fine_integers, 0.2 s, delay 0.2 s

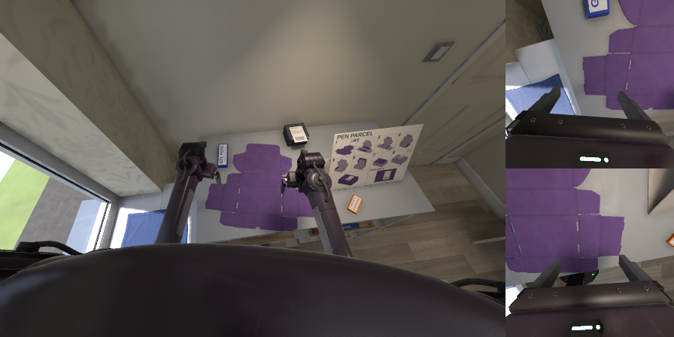R 449 -154 945, 0 0 -100, 8 -100 0, 110. L 474 239 930, 0 0 -100, -12 -99 0, 110. Base. Camera 119 6 1641, 52 4 -85, 8 -100 0
44861,-15434,94528,31389,1199,-32,11000,47422,23881,92962,31353,-1913,-26,11000,0,0,0

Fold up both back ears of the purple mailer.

52574,-18812,93294,31159,4052,-20,5186,52033,21601,92878,30747,-6540,17,4178,7,-2,2
